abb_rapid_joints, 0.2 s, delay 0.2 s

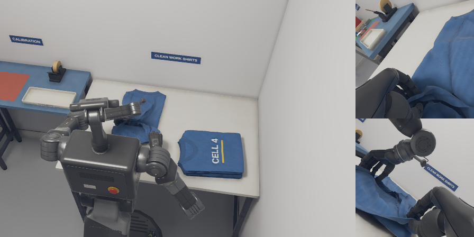R joints -8 32 -35 119 -40 -31 63, 406 -118 857, 62 17 -77, 74 20 64, 0, tips 13 40 123, 23 53 126, 4 56 128, -13 47 122, -28 49 109. L joints 60 6 -80 68 30 -104 122, 515 67 827, -2 -3 -100, -43 -90 4, 18, tips 16 -33 122, 21 -65 124, 4 -68 124, -13 -66 122, -28 -67 109. Torso joints 349. Base. Camera -775 -375 2444, 65 6 -76, 14 -99 4
T_ROB_R: MoveAbsJ [-8.2,32.1,-34.7,119.1,-40.2,-31.2,63.1], vmax, fine, tool0;
T_ROB_R: g_MoveTo 0.0;
T_ROB_R: Set_thumb [13.1,40.2,123.4];
T_ROB_R: Set_index [22.6,52.8,126.4];
T_ROB_R: Set_middle [4.1,56.2,127.6];
T_ROB_R: Set_ring [-12.8,47.5,121.7];
T_ROB_R: Set_little [-28.0,49.1,109.4];
T_ROB_L: MoveAbsJ [59.8,6.3,-79.5,68.0,30.4,-104.1,122.5], vmax, fine, tool0;
T_ROB_L: g_MoveTo 18.3;
T_ROB_L: Set_thumb [16.1,-33.2,122.1];
T_ROB_L: Set_index [21.1,-64.9,124.2];
T_ROB_L: Set_middle [4.0,-68.0,124.2];
T_ROB_L: Set_ring [-12.8,-66.1,121.6];
T_ROB_L: Set_little [-28.0,-67.3,109.4];
Set_torso [349.2];
Set_base [0.0,0.0,0.0];

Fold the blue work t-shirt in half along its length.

T_ROB_R: Set_thumb [18.4,69.3,109.3];
T_ROB_R: Set_index [19.3,34.4,117.5];
T_ROB_R: Set_middle [5.0,41.6,120.2];
T_ROB_R: Set_ring [-12.7,47.9,121.6];
T_ROB_L: MoveAbsJ [59.7,6.0,-79.5,67.8,30.4,-104.2,122.6], vmax, fine, tool0;
T_ROB_L: g_MoveTo 0.4;
T_ROB_L: Set_thumb [16.8,-49.3,117.2];
T_ROB_L: Set_index [20.9,-54.7,122.2];
T_ROB_L: Set_middle [4.0,-60.3,123.1];
T_ROB_L: Set_ring [-12.8,-61.7,121.6];
T_ROB_L: Set_little [-27.0,-64.0,109.4];
